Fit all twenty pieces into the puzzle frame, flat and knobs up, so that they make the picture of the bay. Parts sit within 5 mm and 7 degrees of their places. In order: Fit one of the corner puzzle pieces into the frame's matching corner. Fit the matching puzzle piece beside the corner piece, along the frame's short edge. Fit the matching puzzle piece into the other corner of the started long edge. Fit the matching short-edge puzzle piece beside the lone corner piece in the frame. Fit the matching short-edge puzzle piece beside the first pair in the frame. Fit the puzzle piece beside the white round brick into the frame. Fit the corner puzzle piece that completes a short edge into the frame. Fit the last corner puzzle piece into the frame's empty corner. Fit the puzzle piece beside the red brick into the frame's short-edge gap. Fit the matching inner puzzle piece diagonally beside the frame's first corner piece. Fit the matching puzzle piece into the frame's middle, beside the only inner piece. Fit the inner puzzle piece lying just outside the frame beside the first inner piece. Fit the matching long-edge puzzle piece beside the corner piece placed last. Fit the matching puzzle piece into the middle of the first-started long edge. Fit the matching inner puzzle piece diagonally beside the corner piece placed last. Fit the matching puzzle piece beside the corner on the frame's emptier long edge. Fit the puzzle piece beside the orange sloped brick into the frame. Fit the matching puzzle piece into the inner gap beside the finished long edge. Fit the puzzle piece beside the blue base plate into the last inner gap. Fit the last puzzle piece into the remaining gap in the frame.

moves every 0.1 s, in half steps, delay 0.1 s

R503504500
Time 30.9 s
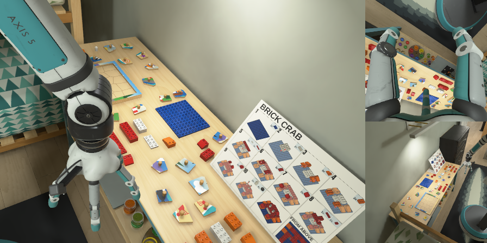C541 R474637342500600500480500598158t500410647i585472647m553573647r447573647l415472647e425492332

R503502503500502500500t500504500i496501500m498497500r502497500l504501500
R503502511500504500500t500507500i493502500m496494500r504494500l507502500
R496496535500514500500t500510500i491503500m494492500r506492500l509503500
R483484567500526500500t500510500i491503500m494492500r506492500l509503500
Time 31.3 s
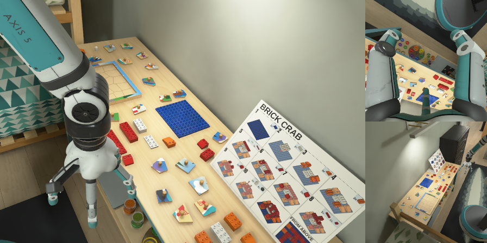C541 R473636343500600500482500598152t500416647i580474647m549568647r451568647l420474647e424492333

R469476595500538500500t500508500i491503500m494492500r506492500l509503500
R461470618501546501500t500506500i490503500m494492500r506492500l510503500
R457468631501550501500t500505500i490504500m494491500r506491500l510504500
R458466635501554501500t500506500i490504500m494491500r506491500l510504500
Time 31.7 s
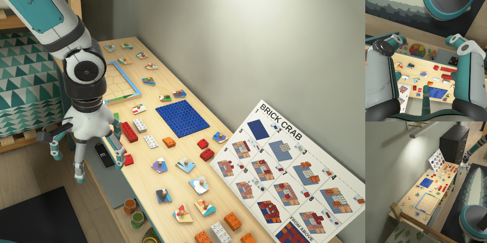C541 R466630366500600500512500599128t500427647i568478647m542558647r458558647l432478647e418488342

R458466635501554501500t500507500i490503500m494491500r506491500l510503500
R457466634501554501500t500507500i489503500m493491500r507491500l511503500
R461470621501548501500t500508500i489503500m493491500r507491500l511503500
R469474601501540501500t500508500i489504500m493491500r507491500l511504500
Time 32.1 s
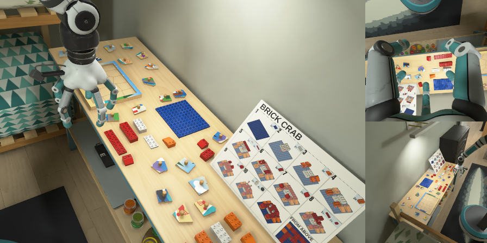C541 R456622395500600499550501587104t500435647i555482647m534547647r466547647l445482647e409486354

R481482571501530501500t500509500i489504500m493491500r507491500l511504500
R492492540503516500500t500508500i489504500m493491500r507491500l511504500
R499498516503506500500t500509500i489503500m493491500r507491500l511503500
R501500504501502501500t500510500i489503500m493490500r507490500l511503500
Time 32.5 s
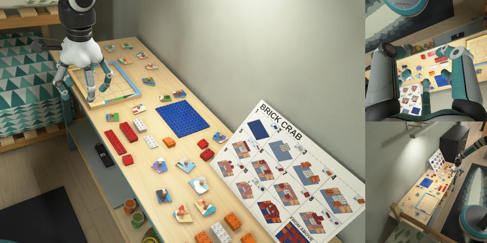C541 R452619408500600500565500576076t500447647i540487647m525534647r475534647l460487647e405487359

Rt500511500i489503500m493490500r507490500l511504500
Rt500511499i494502499m497495499r503495499l506502499
Rt500511499i495502499m497496499r503496499l505502499
Rt500511500
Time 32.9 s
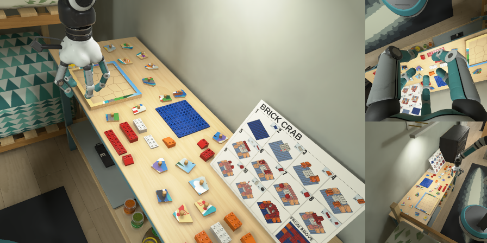C541 R452619408500600500565500576054t500460647i531490647m519526647r481526647l469490647e405487360

R506504500t500502500i495502499m497496499r503496499l505502499
R508504500t500500501i501500500m500500501r500500501l500500501
R508504500t500502500i500500501m500500501r500500501l500500501
Rt500506498i494502498m496495498r504495498l506502498
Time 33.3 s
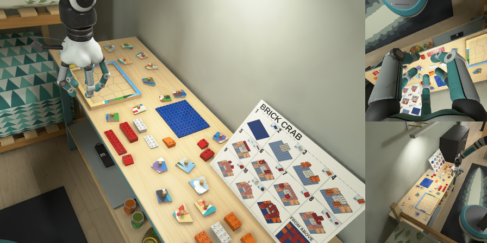C541 R452619408500600500565500576047t500465647i529491646m518524647r482524647l472491647e406487360

Rt500515494i481506491m488484491r512484491l519506491
Rt500501500i501500500m501501500r499501500l499500500
Rt500497502
R504508499t500495503
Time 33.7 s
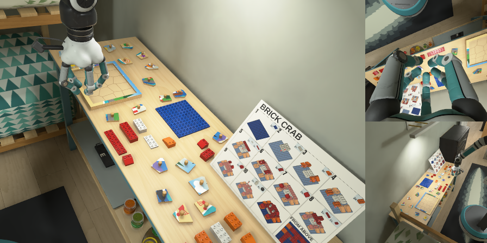C541 R452619408500600500565500576032t500473645i521493644m513518644r487518644l479493644e406487360

R504518499e472492486
R503532500e470506485
R503542500e472516486
R503552500e474520489
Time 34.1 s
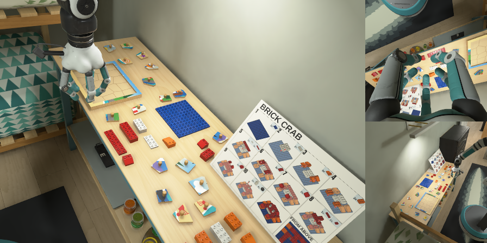C541 R452624408500600500565500576044t500470647i528491646m517524646r483524646l472491646e406491360

R504552499e474522489
R503546500e472520486
R504544501e472518486
R503544500e473518488
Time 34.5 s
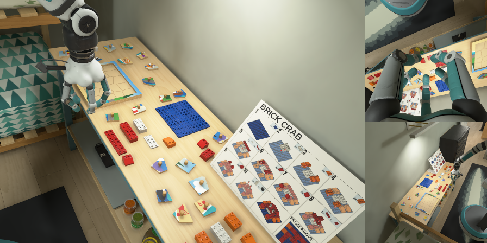C541 R452634408500600500565500576044t500470647i528491646m518524646r482524646l472491646e406500360

R504542499e474516486
R504538499e473514485
R503538500e472514486
R503540500e472516486
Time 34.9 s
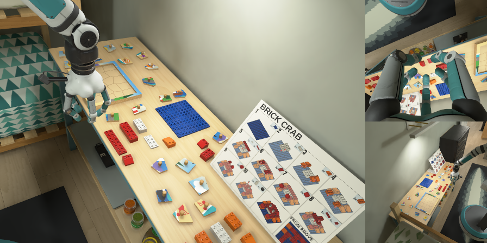C541 R452643408500600500565500576044t500470647i528491646m518524646r482524646l472491646e406509360

R503542500e474518486
R503542500e474518486
R503538500e473516485
R503528500e469512481
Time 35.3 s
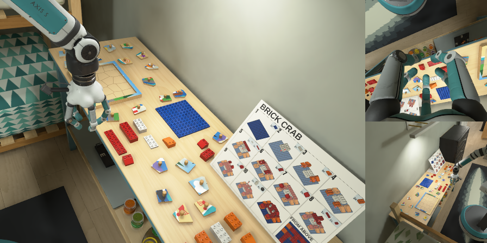C541 R452651408500600500565500576044t500470647i528491646m518524646r482524646l472491646e406517360

R504514499e470498482
R504506499
hold
hold
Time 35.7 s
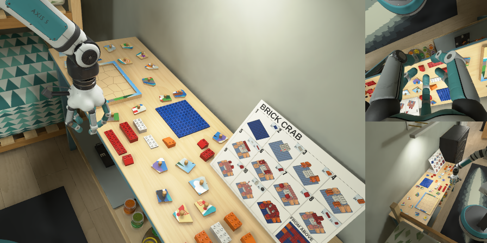C541 R452654408500600500565500576044t500470647i528491646m518524646r482524646l472491646e405522359

hold
hold
B504502503
B511505509
B521509516
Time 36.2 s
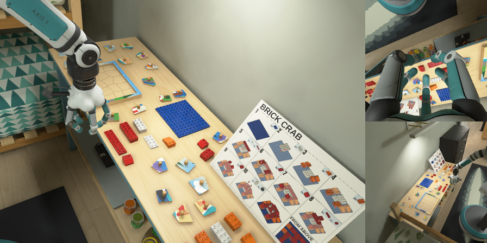C541 R452654408500600500565500576044t500470647i528491646m518524646r482524646l472491646e406522360

B530513522
B538516529
B541518536
B543520541
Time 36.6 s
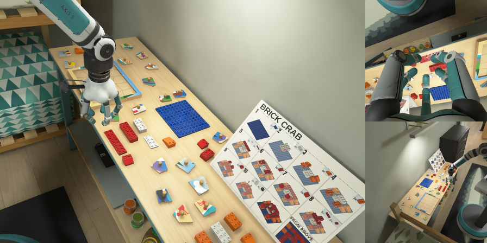C541 R460655423499600500560501580044t500470647i528491646m518524646r482524646l472491646e412520370

B546522543
B550524544
B552524545
B551523544
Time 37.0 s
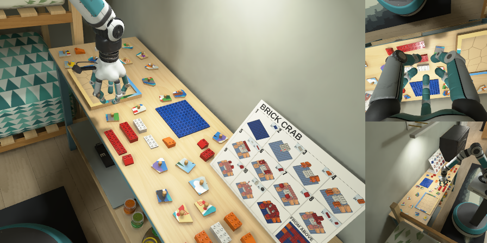C541 R462654453500600500548500588044t500470647i528491646m518524646r482524646l472491646e425520397

B548522541
B544520537
R497500497 B539518533
B533515528
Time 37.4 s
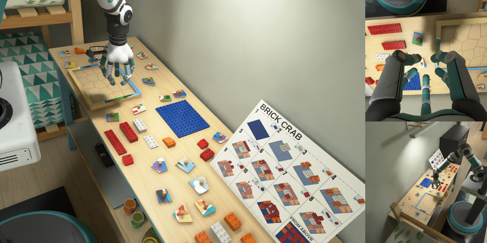C541 R463654480500600500537500593044t500470647i528491646m518524646r482524646l472491646e432520418

B525511521
B517507513
B508503506
hold
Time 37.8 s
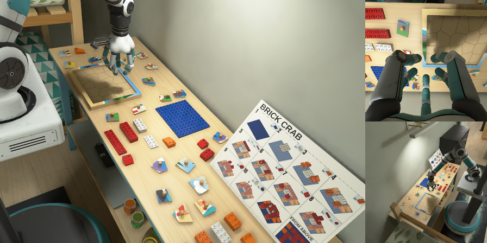C541 R462654492500600500532500595044t500470647i528491646m518524646r482524646l472491646e434519426

hold
hold
hold
R496504504500502500500
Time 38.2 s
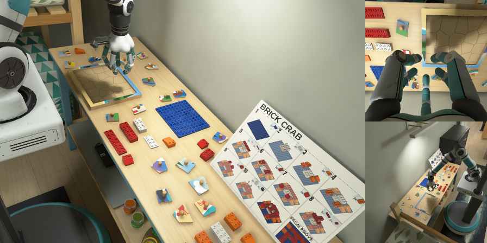C541 R462654492500600500532500595044t500470647i528491646m518524646r482524646l472491646e435520427

R486504509500506500500
R466510523500518500500
R447520540500528500500
R427528558500538500500
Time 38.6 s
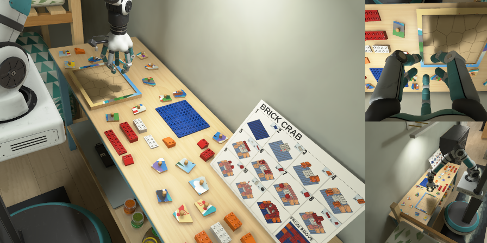C541 R457656496500600500541501591044t500470647i528491646m518524646r482524646l472491646e432522431

R413530569501546499500
R408530575503550500500
R406530576501552501500
R408532575501552501500
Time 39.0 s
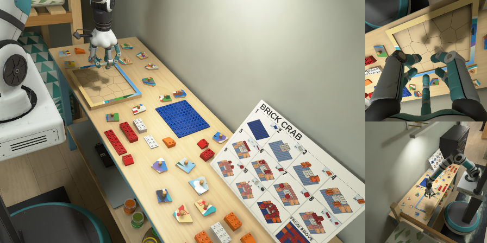C541 R441661510500600500565500576044t500470647i528491646m518524646r482524646l472491646e426528439

R408534575501550501500
R406534574501550501500
R409534574503548500500
R422532563503542500500
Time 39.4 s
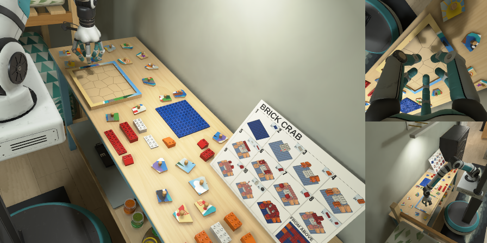C541 R421668527500600499589500546044t500470647i528491646m518524646r482524646l472491646e417540450

R437528550501534501500
R459518530501522501500
R480510514501512501500
R494504503
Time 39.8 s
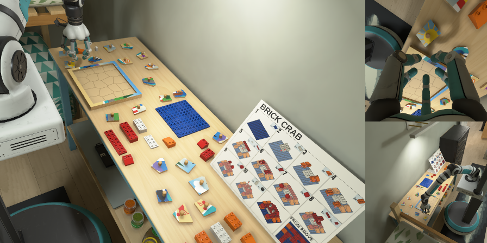C541 R408674538500600499598500522044t500470647i528491646m518524646r482524646l472491646e411551457

hold
hold
hold
R500500497
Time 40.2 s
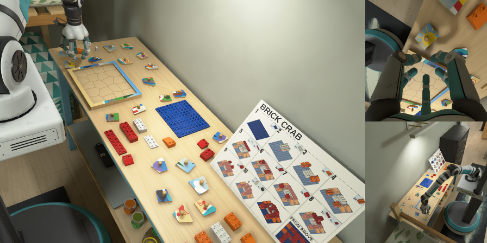C541 R407675539500600500598500520044t500470647i528491646m518524646r482524646l472491646e410552457

R497498494
R496498493
hold
hold
hold
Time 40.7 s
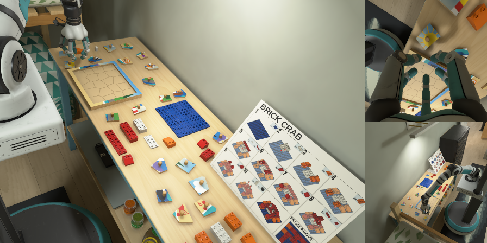C541 R406674539500600500598500520044t500470647i528491646m518524646r482524646l472491646e410551457

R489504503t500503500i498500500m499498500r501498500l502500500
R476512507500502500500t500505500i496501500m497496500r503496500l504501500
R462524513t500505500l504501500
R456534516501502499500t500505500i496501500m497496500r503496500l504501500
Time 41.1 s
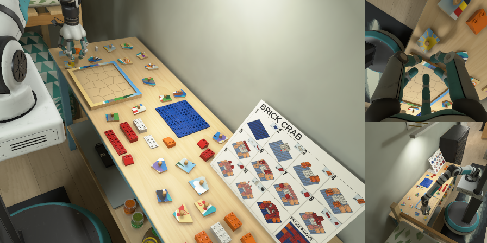C541 R403676540500600500598501519038t500474647i526491646m516522647r484522647l474492646e409553458

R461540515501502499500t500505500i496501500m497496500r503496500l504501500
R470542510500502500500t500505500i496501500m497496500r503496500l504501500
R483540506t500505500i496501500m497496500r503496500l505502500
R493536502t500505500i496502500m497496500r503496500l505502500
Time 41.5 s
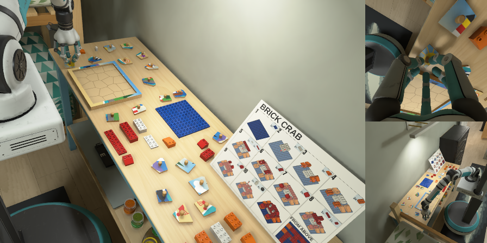C541 R396685543500600500598500518026t500480647i522493646m513517647r487517647l479493647e405562461

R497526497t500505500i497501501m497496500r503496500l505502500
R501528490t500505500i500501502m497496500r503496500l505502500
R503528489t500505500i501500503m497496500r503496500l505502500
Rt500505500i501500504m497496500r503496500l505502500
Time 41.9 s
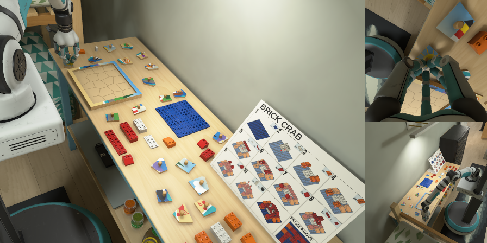C541 R395687545499600502598500518014t500486647i514495643m509513647r491513647l484495647e404565462

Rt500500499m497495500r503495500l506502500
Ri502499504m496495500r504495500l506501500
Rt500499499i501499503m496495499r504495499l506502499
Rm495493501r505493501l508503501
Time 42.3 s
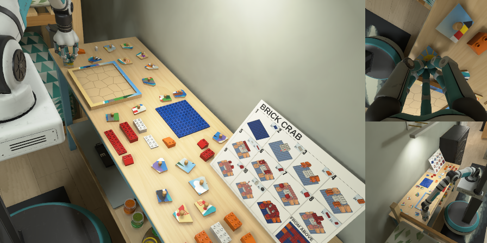C541 R394686546499600502598500518007t500487646i513496643m507508648r494509648l489496648e404565462

hold
Rm495495499
R505524483
R504510487m496496497
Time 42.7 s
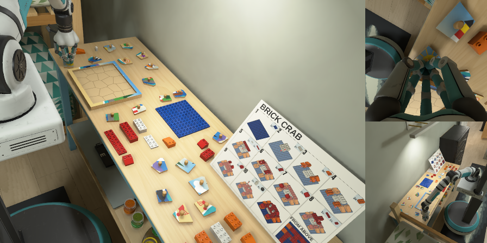C541 R395687545499600502598500518006t500486646i509496642m506508652r494508652l491496652e404565462

R504494490i505500505
R507470493499506499500i504500505
R515448493499514499500t500501500i502501503
R541444489500534500500i498502501
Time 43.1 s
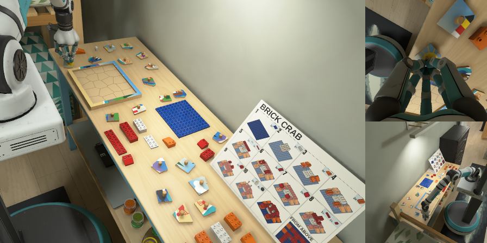C541 R396683544500600500599500515006t500486647i513495646m507507651r495507651l491495651e405563461

R566458483501556499500i496502501
R589474477500578497500i495503500
R604486473500592497500i494503500
R614492471500598497500t500502499i492504501m494495497r504494497l506504497
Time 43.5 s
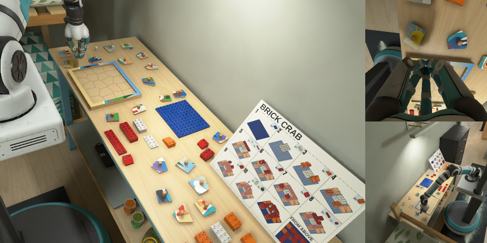C541 R411675540501600500595499468006t500486647i511495648m507507651r495507651l491495651e411553458

R611494471500598497500t500505498i493504495m492491495r507490495l511505495
R596494476501586499500
R576496479501570499500t500505498
R548498485499544499500
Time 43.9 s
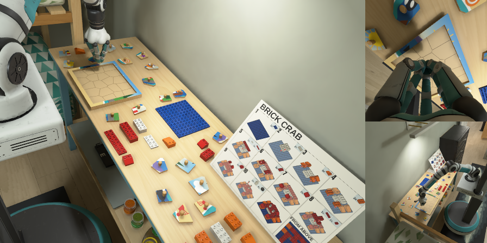C541 R436673534502600499549499413005t500487647i509496648m508507652r496506651l493496651e424548455

R524498493499522499500t500504498l509505495
Ri495503496
R501500499501502499500m492491495
Rt500503498r506491495l507505496
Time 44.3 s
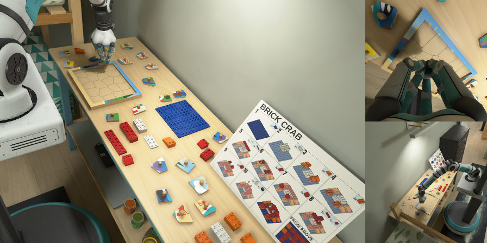C541 R439673534502600498540498408005t500487647i509496647m508507652r497507651l494496650e425548455

Ri495503497m492491494r506491495
Rt500502498i496503497m493492495l506505497
R494500497500496500500t500497499i503502499m497498497r502497499l498502499
R487502499500488500500t500487500i515498500m506510498r493510500l483498500
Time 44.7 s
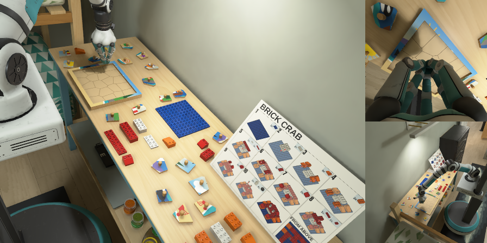C541 R439673534503600499540498409005t500486646i509495647m509506652r498507650l494496651e425548455

R467502499499470501500t500481500i522495500m513519497r487519497l474495496
R449504501499450501500i520495500m511517496r487518497l474494498
R428506503500432503500i512496500m508513497r489514497l484495497
R415508504500420503500
